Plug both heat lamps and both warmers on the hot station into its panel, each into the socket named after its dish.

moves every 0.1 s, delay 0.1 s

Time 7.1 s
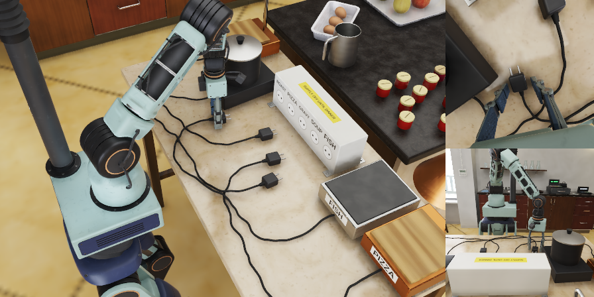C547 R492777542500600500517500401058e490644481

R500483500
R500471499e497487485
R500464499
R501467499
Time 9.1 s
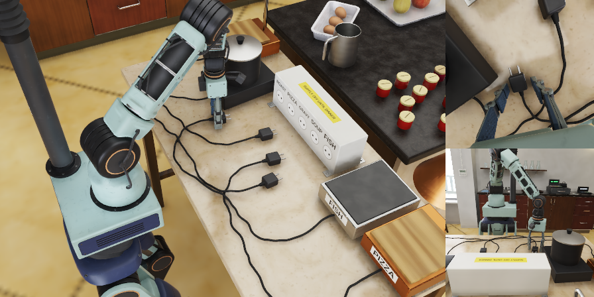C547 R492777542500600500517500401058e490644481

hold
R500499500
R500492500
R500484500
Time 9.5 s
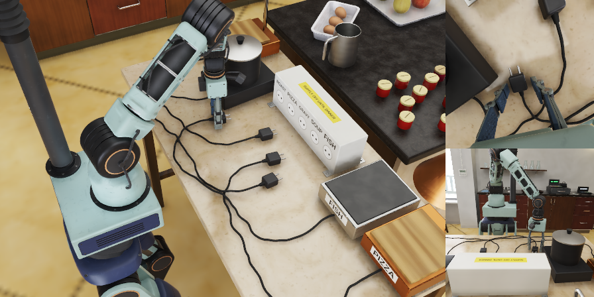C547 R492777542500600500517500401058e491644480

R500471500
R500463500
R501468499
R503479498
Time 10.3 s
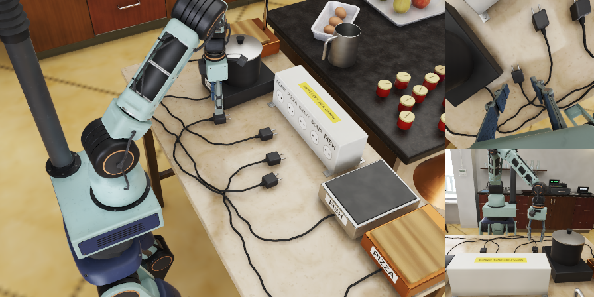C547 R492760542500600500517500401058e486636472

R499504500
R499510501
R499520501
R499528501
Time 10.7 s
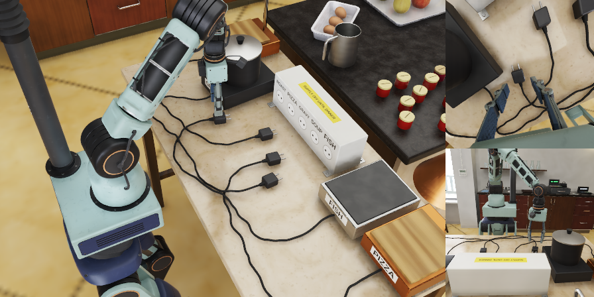C547 R492763542500600500517500401058e487637474

R499529501e509515511
R500526500
R500519499
R500511500
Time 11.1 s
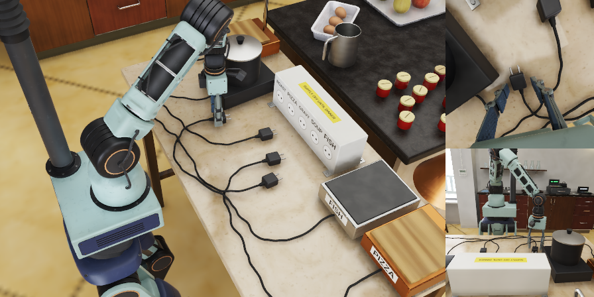C547 R492775542500600500517500401058e490643479

R500505500
hold
hold
hold
R500492500
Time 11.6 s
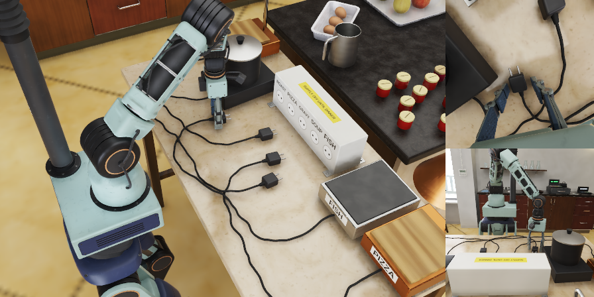C547 R492777542500600500517500401058e491644480

R500483500
R500470500
R499463500
R500467499
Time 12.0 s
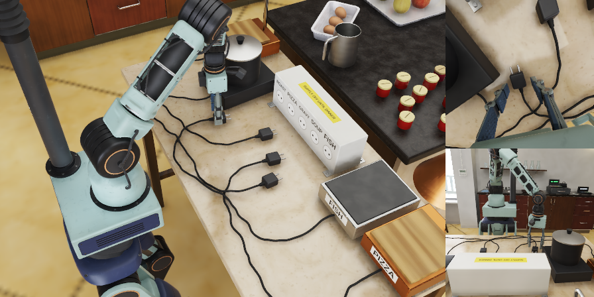C547 R492770542501600500517500401058e489640477

R501479499
R501491500
R501498500
hold
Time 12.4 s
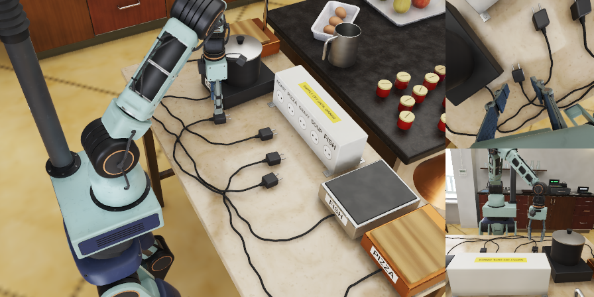C547 R492760542501600500517500401058e486635473

hold
R499504500e505504500
R498510500e506506503
R498519501
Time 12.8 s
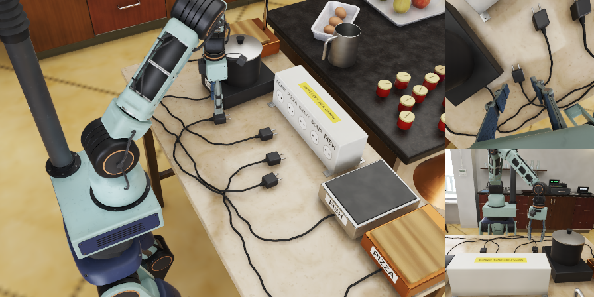C547 R492760542501600500517500401058e487636473

R497525501
R499526500
R499523500
R500517500
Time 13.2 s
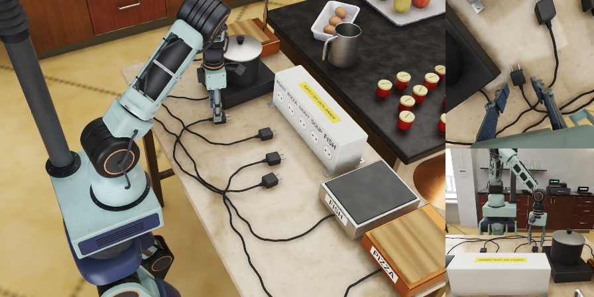C547 R491770542500600500517500401058e489640477

R500510500
R500505500
hold
hold
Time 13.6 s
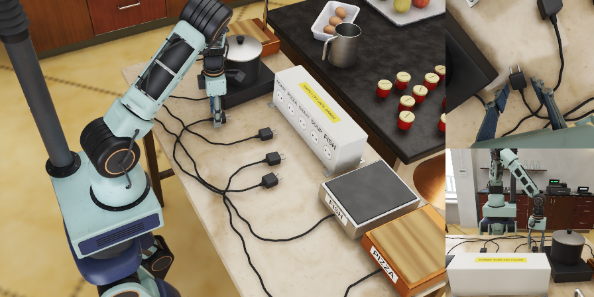C547 R491775542500600500517500401058e490643480

hold
R500500500500500500460
R500500500500500500460
R500500500500500500460
R500500500500500500460
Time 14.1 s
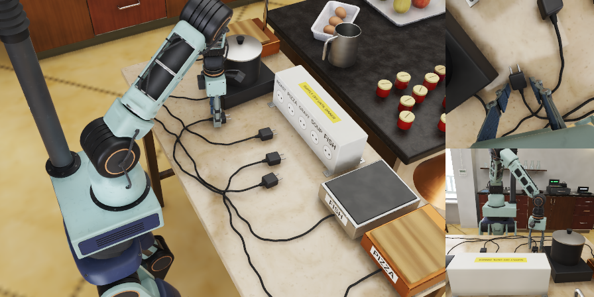C547 R491775542500600500517500401047e490643480

R500500500500500500464
hold
R501497499
R503492497
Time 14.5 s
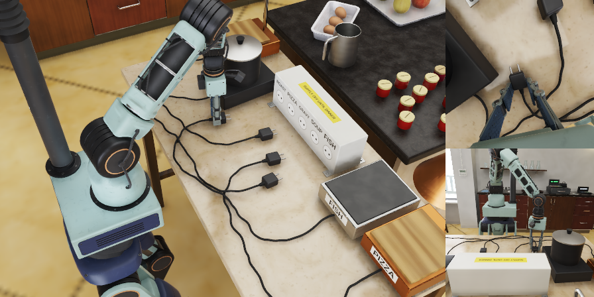C547 R491775542500600500517500401035e490643480

R507483493500499500500
R512473487
R519471479500498501500
R526478470500497501500e506488466
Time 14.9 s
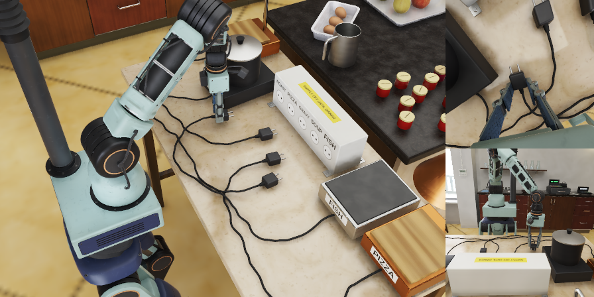C547 R494768539501600500518500402035e489639474

R533488464499496500500e508492466
R535496462499495500500e509497470
R535500462499495500500e509499472
R535501462499495500500e509500473
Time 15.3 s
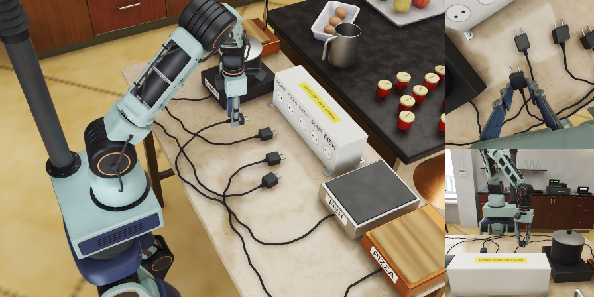C547 R507762525500600500524500403035e492634460

R535502462499495500500e509501473
R535502462500495500500e508502473
R536501461500494499500e508503473
R535501462499494499500
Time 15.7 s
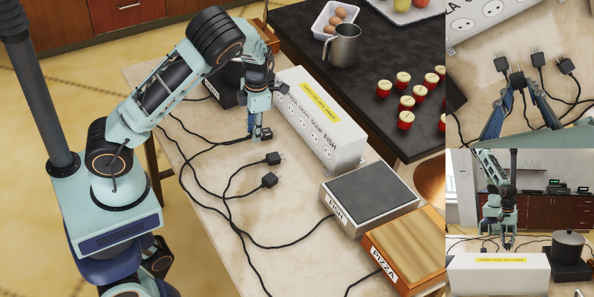C547 R523763508500600500531500405035e496635447

R534501463499495500500
R535501462499496500500
R537501465499496499500
R540501471499496499500e512514480
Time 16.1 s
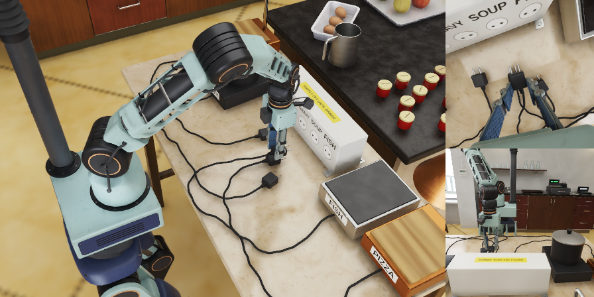C547 R538763492500600500538500408035e499637436

R540501482500497500500e515518486
R537501495500498500500e515519497
R528500504
R517499507
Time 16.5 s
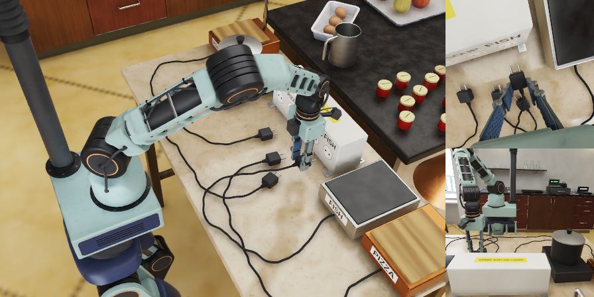C547 R555764484500600500542500409035e505645430

R509499505
hold
hold
hold
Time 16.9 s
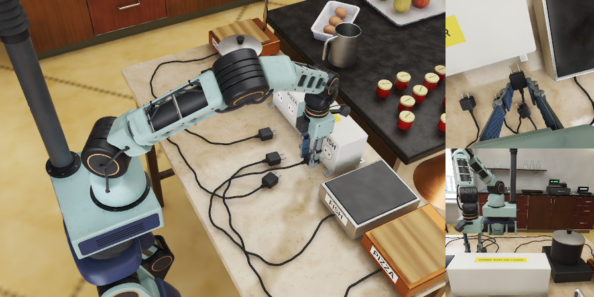C547 R560763486500600500543500410035e507647433

hold
hold
R503500502
R506500504
R507500505
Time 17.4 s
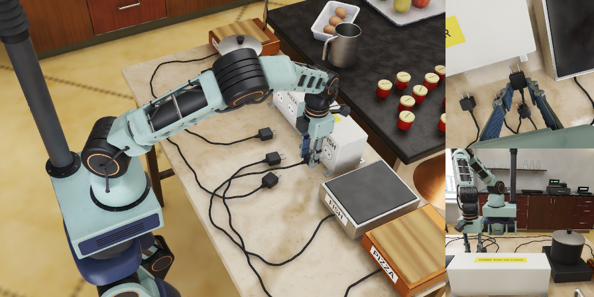C547 R561763486501600500543500410035e508648433

R508500505
R507500504
R508500504
R509499504
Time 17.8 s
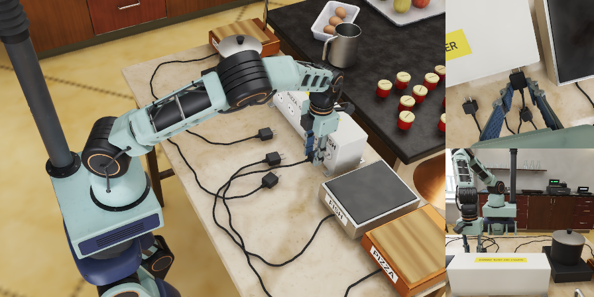C547 R564764488500600500542500409035e509650434

R510500505
R512500505501500499500
R512500506501500498500
R513500506501500497500
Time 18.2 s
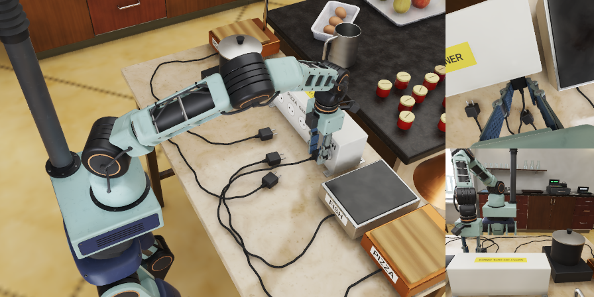C547 R567763490500600500542500409035e511652436

R515500507
R514499506501500496500
R515499507501500496500
R513499506
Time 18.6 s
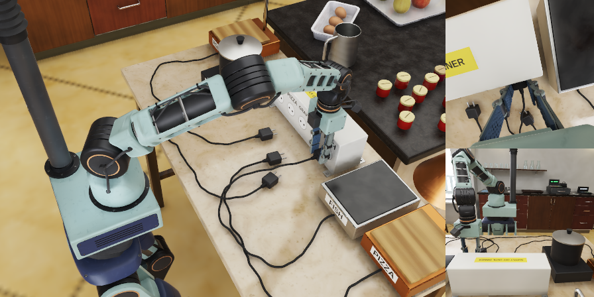C547 R568764490499600500543500410035e512654437

R511499505501500497500
R507499503
R504499501501500497500
R503499501
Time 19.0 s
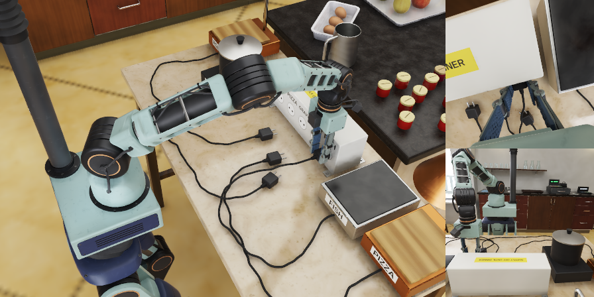C547 R568764490499600499543500410035e512654438

R503499501501500498500
hold
hold
R501499500
R499499499
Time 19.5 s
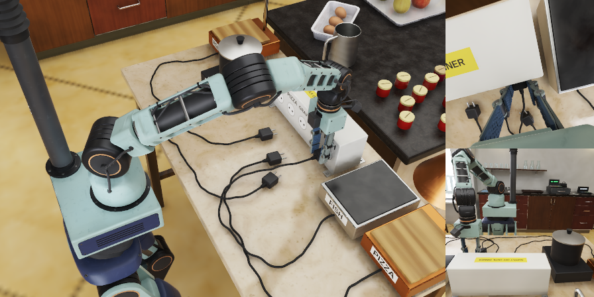C547 R568764490499600500543500410035e512654437

R498499499
hold
hold
R498499499500500500523
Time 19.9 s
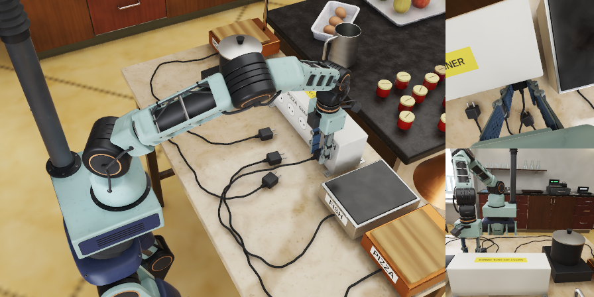C547 R568764490500600500543500410035e511653437

hold
hold
hold
hold
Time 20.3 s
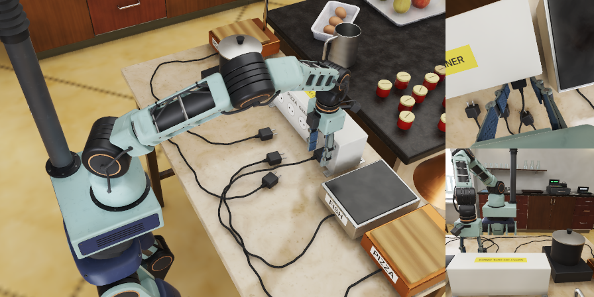C547 R568763490500600500543500410058e511652437

hold
R500497500
R499491499e498496496
R495482501500501500500e493490495
R488472504e488483498
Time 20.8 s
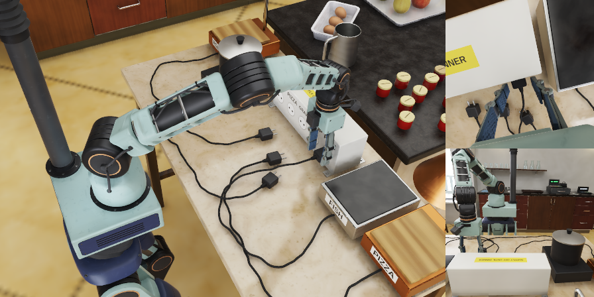C547 R568762490500600500543500410058e511652436

R479474514500501500500e485480503
R469486527500502500500e487483511
R463498536500504500500e490488518
R462502538500504500500
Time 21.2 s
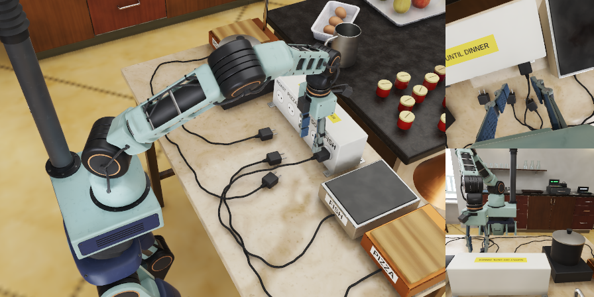C547 R559752496501600500541500409058e505644437

R462504537500504501500
R462507537500504501500
R464510536500504500500
R467511532500503500500e497501521
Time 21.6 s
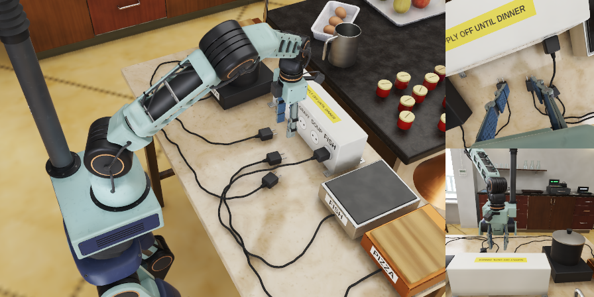C547 R542754512500600500535500406058e501641447

R474509525501502501500
R484506517
R491504509500501500500
R496502503
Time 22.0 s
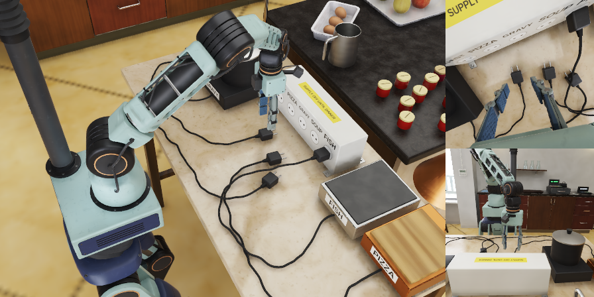C547 R531758523500600500532500405058e500641455

R499500501
hold
hold
hold
